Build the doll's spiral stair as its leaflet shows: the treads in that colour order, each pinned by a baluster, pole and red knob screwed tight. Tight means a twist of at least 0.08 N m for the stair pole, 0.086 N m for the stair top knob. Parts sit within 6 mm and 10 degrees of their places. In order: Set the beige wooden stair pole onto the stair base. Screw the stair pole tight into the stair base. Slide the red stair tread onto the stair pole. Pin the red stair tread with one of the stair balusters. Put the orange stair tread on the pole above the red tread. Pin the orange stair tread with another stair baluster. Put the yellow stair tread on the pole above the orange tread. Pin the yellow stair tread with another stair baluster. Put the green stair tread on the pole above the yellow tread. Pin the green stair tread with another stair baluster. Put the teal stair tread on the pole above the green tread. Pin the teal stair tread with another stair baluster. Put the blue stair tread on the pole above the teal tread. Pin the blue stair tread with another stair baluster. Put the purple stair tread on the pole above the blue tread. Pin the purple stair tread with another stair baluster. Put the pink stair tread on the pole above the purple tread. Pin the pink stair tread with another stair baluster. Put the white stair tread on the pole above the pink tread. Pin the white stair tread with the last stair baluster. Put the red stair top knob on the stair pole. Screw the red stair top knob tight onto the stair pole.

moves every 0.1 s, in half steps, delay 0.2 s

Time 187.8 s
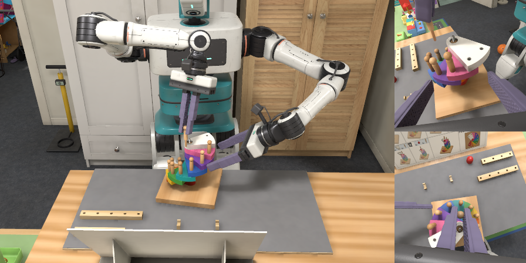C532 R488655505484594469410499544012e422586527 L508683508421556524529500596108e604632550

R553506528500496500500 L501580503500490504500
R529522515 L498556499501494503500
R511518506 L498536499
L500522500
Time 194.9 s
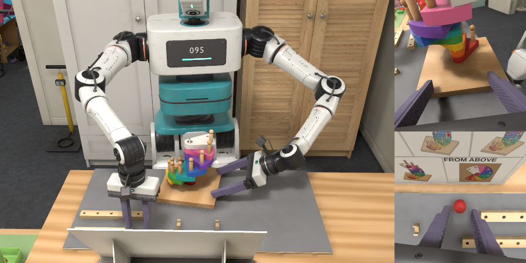C532 R453705455500600500401500516042e416625518 L508708509415550515518500598108e606649557

R502538501
R500526500
R501514498500500500460
R501506498500500500460
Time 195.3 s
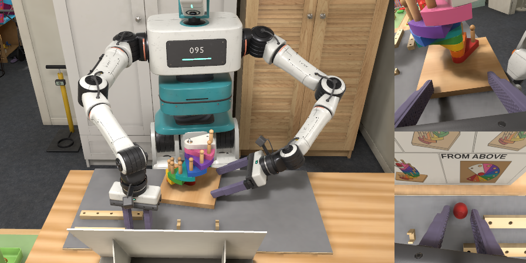C532 R454713455500600500401499516042e417629518 L508708509415550515518500598108e606649557

R502502501500500500460
R500500500500500500461
hold
hold
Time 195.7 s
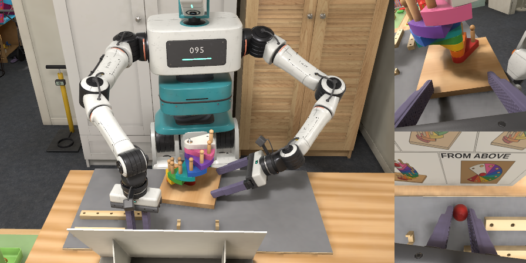C532 R454714455500600500401500516029e418630518 L508708509415550515518500598108e606649557

R500496500
R501478503500498500500
R504456506500494500500
R512432519500486500500
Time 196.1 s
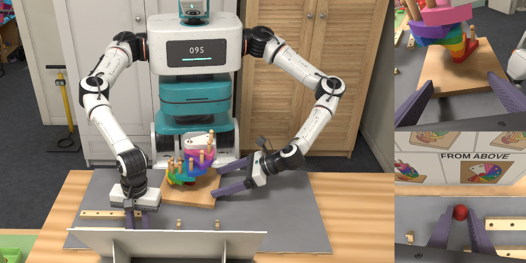C532 R454713455499600500401499516029e418630518 L508708509415550515518500598108e606649557

R521418536502478501500e470446506 Le500500500
R531418554502466501500e469444510
R542424571503456499500
R547432581503448499500
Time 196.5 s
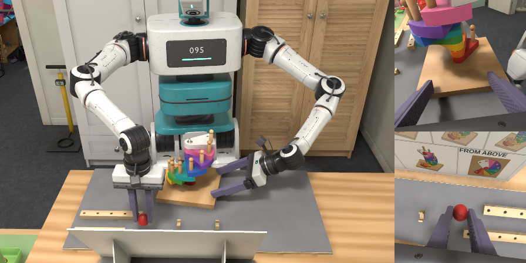C532 R457697460499600499400499503029e413621519 L508708509415550515518500598108e606649557

R548436584502444501500
R550438585502440501500
R551438585502438501500
R551440585504438501500
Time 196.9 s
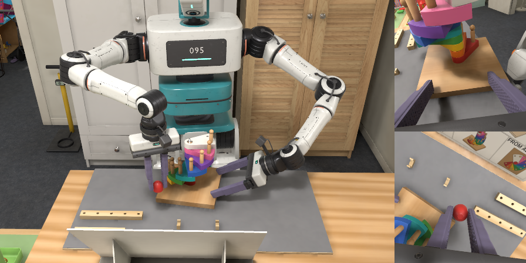C532 R468682478500600499407499463029e407612522 L508708509415550515518500598108e606649557

R551440585504440500500
R551440585503444499500
R548444582502450501500e525466501
R544456572502460501500e530468500
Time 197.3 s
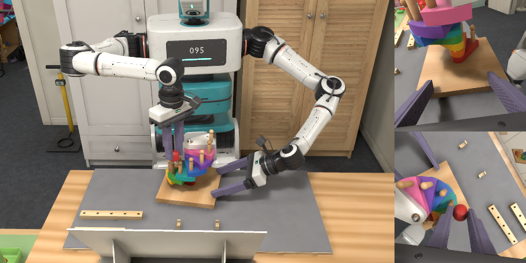C532 R479669497500600499434499425029e408605523 L508708509415550515518500598108e606649557

R536476558502470501500
R524500539503482499500
R514516520503492499500
hold
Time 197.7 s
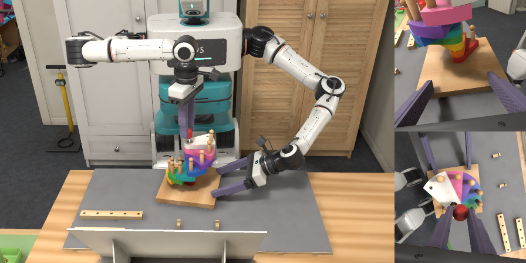C532 R487661512499600499457499410029e413599523 L508708509415550515518500598108e606649557

R502504501500498500500
R500500500
hold
R500502500
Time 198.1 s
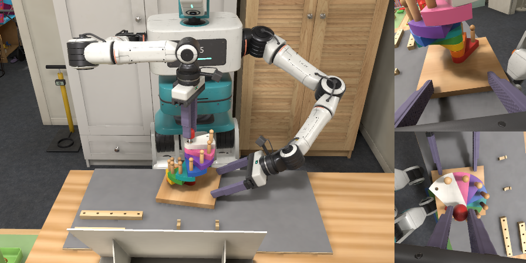C532 R489663513500600500459500409029e414600522 L508708509415550515518500598108e606649557

R500506500
R499510502
R500512500
R500512500
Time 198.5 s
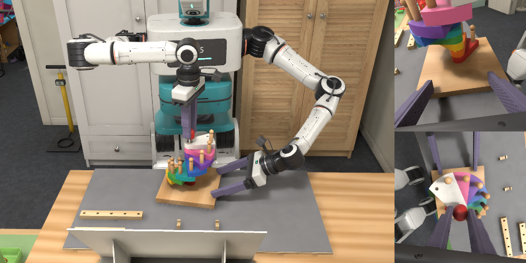C532 R488664513500600500459500409029e414600522 L508708509415550515518500598108e606649557

R500510500
R500510500
R500514500
R501500498 L501500498500500500500
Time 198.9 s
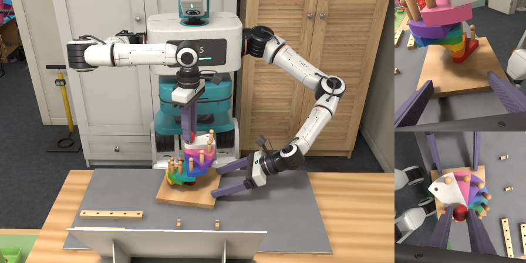C532 R488665514500600500459500409029e414601522 L508708509415550515518500598108e606649557

hold
L500500500
hold
hold
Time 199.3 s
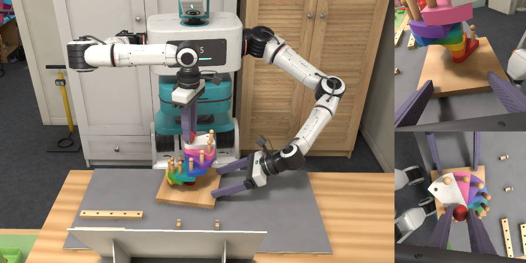C532 R488665513500600500459500409029e414602522 L508708509415550515518500598108e606649557

hold
R499490502
R499482502
R500486500
hold
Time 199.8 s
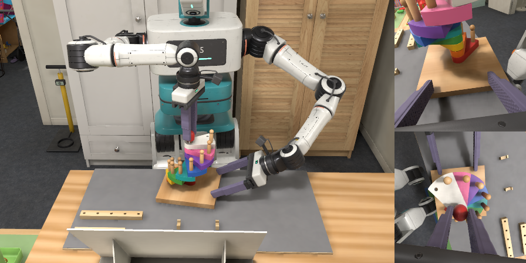C532 R488664514500600500459500409029e414601522 L508708509415550515518500598108e606649557

hold
R500502500
R500506500
R499510502
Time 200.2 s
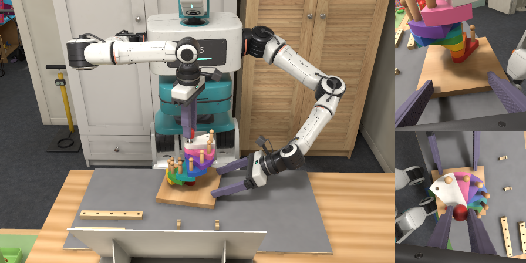C532 R488663513500600500459500409029e414600522 L508708509415550515518500598108e606649557

R499510502
R500512500
R500512500
R500512500
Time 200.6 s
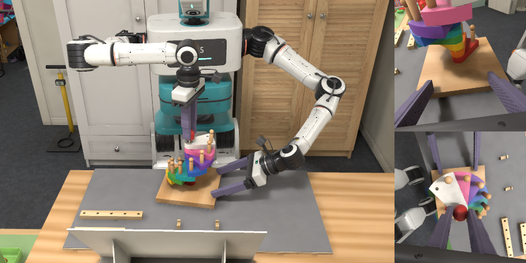C532 R488665514500600500459500409029e414601522 L508708509415550515518500598108e606649557

R500512500
R500510500
R501508498
R503508499
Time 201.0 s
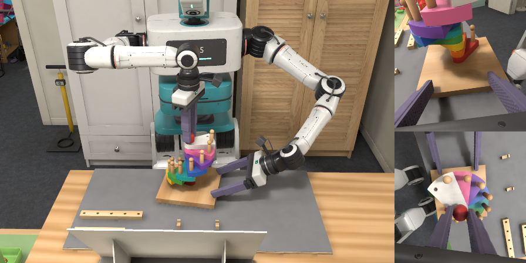C532 R488667514500600500459500409029e414603522 L508708509415550515518500598108e606649557

R503508499
R501500498
R503500499
hold
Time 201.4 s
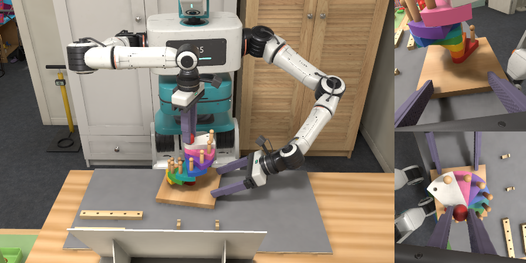C532 R488668514500600500459500409029e414603521 L508708510415550515518500598108e606649557

hold
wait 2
R503502499501550498500 L500502500
R503504499499600497500 L500504500
R503504499498616499500e500484504 L500506500
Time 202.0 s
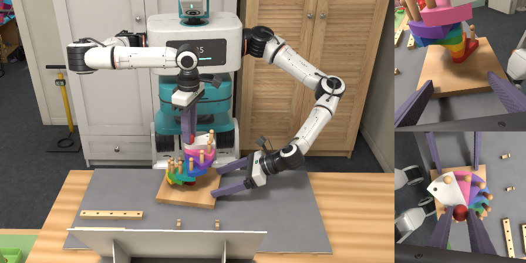C532 R488668514499600500455500411029e414603521 L508708509415550515518500598108e606649557

R501504496500618500500
R501504496501620498500e502478507
R501504496500620500500
R501504496500618500500
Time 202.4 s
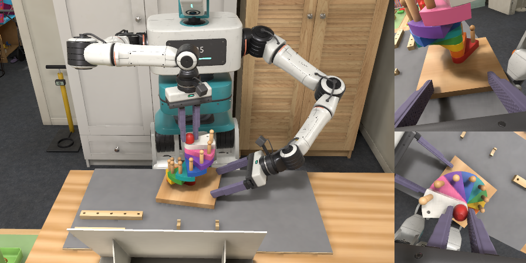C532 R488668514500600500403500478029e414600522 L508708509414549515518500598108e606649557

R500504496498618499500
R499504497498618499500e503474510
R499504497500618500500
R499504497500618500500
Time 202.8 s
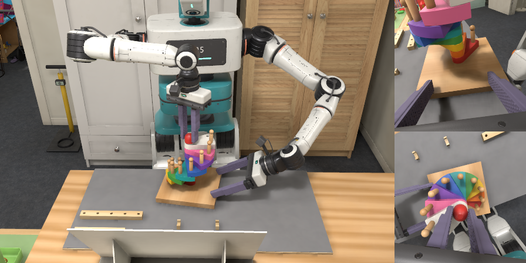C532 R488668514500600500422500562029e414595524 L508708509414549515518500598108e606649557

R499504497499620502500e504472512
R499504497499620502500
R498504499499618502500
R498504499498618499500
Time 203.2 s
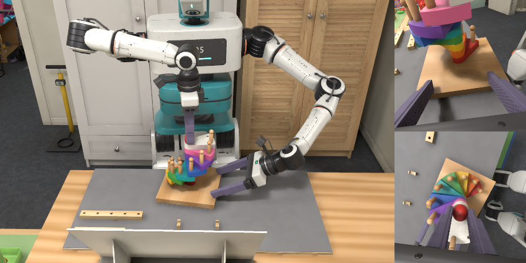C532 R488668514500600500500500600029e415590526 L508708509414549515518500598108e606649557

R498504499500618500500e509466516
R498504499499618502500
R497504501499618502500
R498504499500618500500
